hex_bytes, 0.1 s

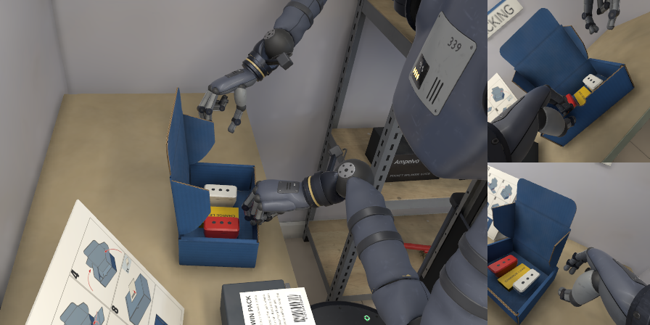R -4 574 843, -10 92 -38, -95 -20 -22, 35, tips 15 22 124, 24 72 126, 7 72 125, -10 40 66, -21 39 60. L 81 658 642, -31 95 5, 94 31 -14, 0, tips 16 -40 123, 23 -53 125, 7 -51 124, -10 -43 56, -22 -42 51. Base. Camera 723, 5 63 78, 100 -8 0

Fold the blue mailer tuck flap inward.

800800800800800800A1B8008008008008008008008008008008008008008008007FF7FA7FB800800800FEE80289184181979183280D7A8834800800800800800800800800800
